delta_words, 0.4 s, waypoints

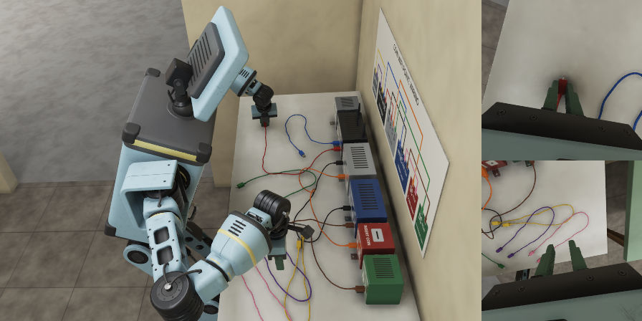R 11 1021 764, 6 100 -1, -6 -1 -100, 28. L -5 1245 1707, -1 94 34, 100 -1 5, 15. Base. Camera 2042, -6 65 76, 100 9 0

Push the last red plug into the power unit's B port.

L up 10 cw 1 close 15
